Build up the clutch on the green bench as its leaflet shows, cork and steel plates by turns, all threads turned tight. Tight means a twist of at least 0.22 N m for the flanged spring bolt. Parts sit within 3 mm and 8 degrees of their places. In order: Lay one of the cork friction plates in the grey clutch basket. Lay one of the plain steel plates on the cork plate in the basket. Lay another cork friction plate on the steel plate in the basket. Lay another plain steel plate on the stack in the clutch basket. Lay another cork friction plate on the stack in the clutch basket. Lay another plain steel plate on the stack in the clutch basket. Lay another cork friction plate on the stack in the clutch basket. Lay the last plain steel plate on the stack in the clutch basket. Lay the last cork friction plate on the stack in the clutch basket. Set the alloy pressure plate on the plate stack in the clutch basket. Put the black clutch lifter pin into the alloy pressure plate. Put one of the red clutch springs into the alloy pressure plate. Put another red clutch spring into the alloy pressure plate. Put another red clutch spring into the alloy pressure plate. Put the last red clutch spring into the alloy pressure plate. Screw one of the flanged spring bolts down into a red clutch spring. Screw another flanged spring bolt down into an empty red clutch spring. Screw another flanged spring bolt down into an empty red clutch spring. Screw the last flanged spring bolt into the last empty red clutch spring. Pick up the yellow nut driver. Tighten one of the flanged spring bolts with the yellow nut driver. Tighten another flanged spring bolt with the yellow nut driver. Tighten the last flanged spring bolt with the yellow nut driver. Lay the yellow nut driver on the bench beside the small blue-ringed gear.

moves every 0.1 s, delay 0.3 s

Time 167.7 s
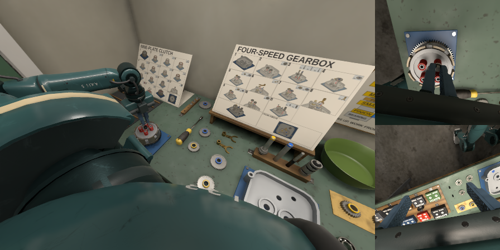C546 R611537178501600500428500569110e584499246 L454599347500600500588500548010e393539304 E544546

L501500501500557500500
L501500501500557500500
L502500501500557500500e501501501
L502500501500557500500
L502500501500557499500
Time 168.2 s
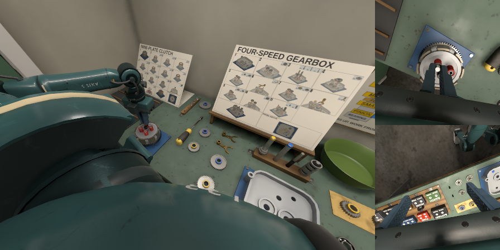C546 R611537178501600500428500569110e584498246 L453599347499600500581501441010e393539304 E544546

L502500501500557499500
L502500501500557499500e500500499
L502500500500557499500
L503500500500557500500e500501500
L503500500499557500500
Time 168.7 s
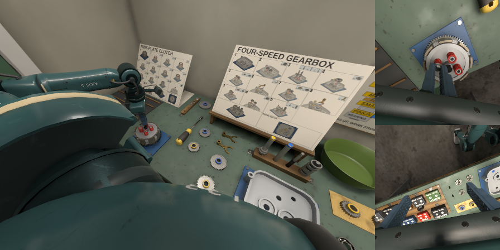C546 R611537178501600500428500569110e584498246 L453599347499600501502501400010e393539304 E544546

L502500500499558500500e501501501
L502500499499558499500
L502500499499557499500
L502500499499557500500e500499501
L502500499500557500500
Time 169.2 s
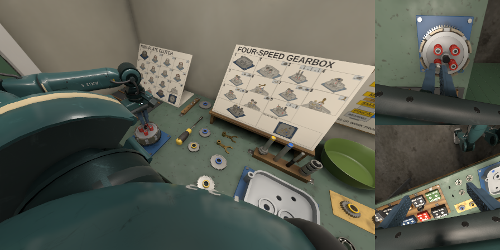C546 R611537178501600500428500569110e584498246 L453599348499600501415500447010e393538304 E544546

L502500499500557500500e500500501
L501500499499557500500
L501500499499554500500e499501501
L501500499499534500500
L501500499500513500500
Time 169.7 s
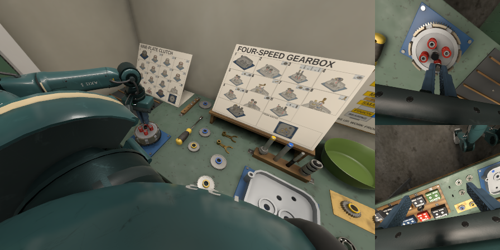C546 R611537178501600500428500569110e584498246 L454599348500600501411499546010e393537304 E544546

hold
hold
L500500499500500500510
L500500499500500500506
hold
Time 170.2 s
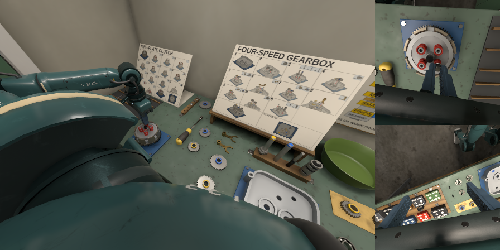C546 R611537178501600500428500569110e584498246 L454599348500600501429499570010e393538304 E544546

L500500500
L500500500500496500500
L500500500500477500500
L500500500500456500500
L500500500500445499500e500502501
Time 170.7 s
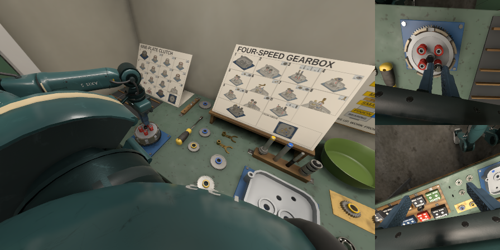C546 R611537178501600500428500569110e584498246 L454599347500600501428499569016e393538304 E544546

L500500500500443499500
L500500500500443500500e500502501
L500500500500443500500
Re501500500 L500500501500443500500e500503500
L500500500500443500500
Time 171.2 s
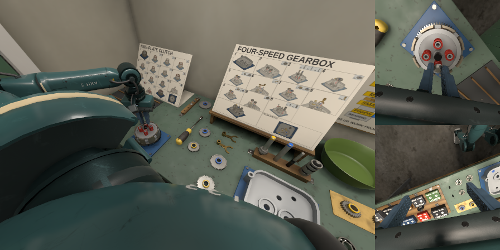C546 R611537178501600500428500569110e584498246 L454599347500600500401500485016e393538304 E544546

L500500500500444500500
L500500500500444500500e501501499
L500500500501443500500
L500500500501443500500
L500500500500443500500e500503499
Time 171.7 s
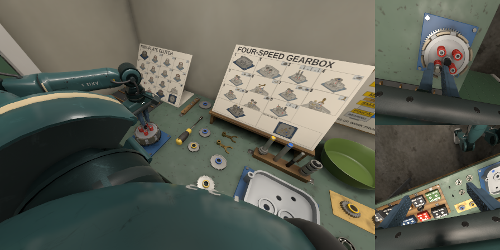C546 R611537178501600500428500569110e584499246 L454600347500600500461500408016e393539304 E544546

L500500500500443500500
L500500500500443500500
L500500500500443500500e500500500
L500500500501443500500
L500500500501443500500e500503499
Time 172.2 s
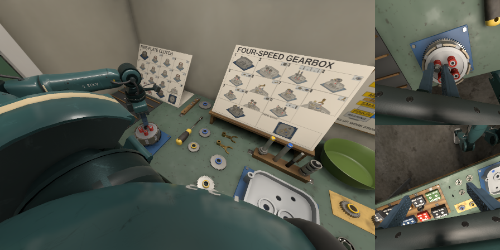C546 R611537178501600500428500569110e584499246 L454600347500600500559500420016e393539304 E544546

L500500500500444500500
L500500500500443500500
L500500500500443500500e501503500
L500500500500443500500
L500500500500443500500
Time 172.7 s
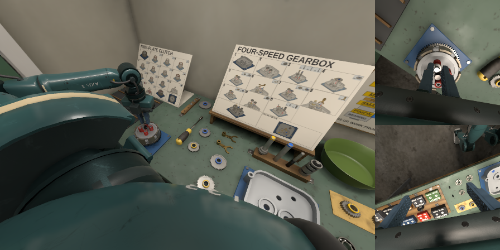C546 R611537178501600500428500569110e584499246 L454600347500600500598500520016e393539304 E544546

L500500500500443500500e500501500
L500500500501444500500
L500500500501443500500
L500500500500443500500e500501500
L500500500500447500500
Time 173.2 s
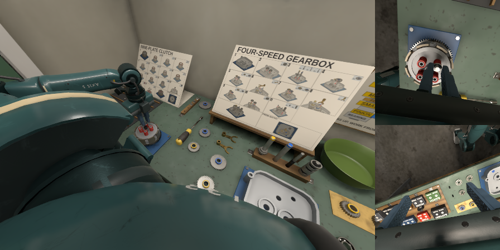C546 R611537178501600500428500569110e584499246 L454599347500600500543500590016e393540304 E544546

L500500500500466500500
hold
hold
L500500500500500500484
hold
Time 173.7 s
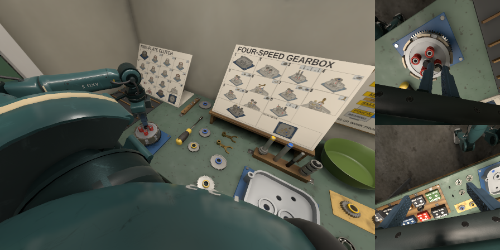C546 R611537178501600500428500569110e584499246 L454599347500600500474500596016e393540304 E544546

hold
L500500500
L500500500500504500500
L500500500500523500500e501503500
L500500500500544500500
